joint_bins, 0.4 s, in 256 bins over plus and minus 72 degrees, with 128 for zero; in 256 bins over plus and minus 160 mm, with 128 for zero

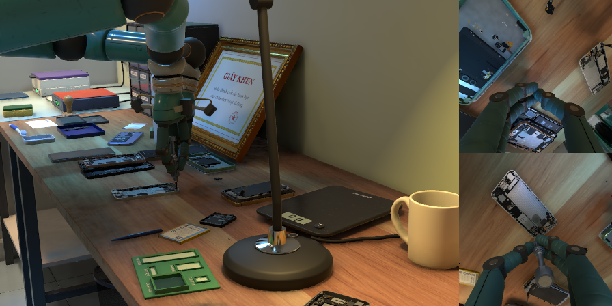R joints 123 56 -100 102 99 -69 27, 505 -111 61, 1 0 -100, 73 68 1, 3, tips 0 -9 145, 12 9 146, -12 13 145. L joints 106 34 -73 59 -78 91 -91, 563 42 37, -28 -12 -95, -70 -65 29, 0, tips 0 6 145, 12 -4 146, -12 -3 146. Torso joints 380. Base. Camera 71 -1255 391, 43 87 -25, 89 -45 -2

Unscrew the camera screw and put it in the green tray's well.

128 129 128 129 127 128 92 0 128 128 128 128 128 128 128 128 128 128 128 128 128 128 128 128 0 128 128 128 128 128 128 128 128 128 128 128 128 128
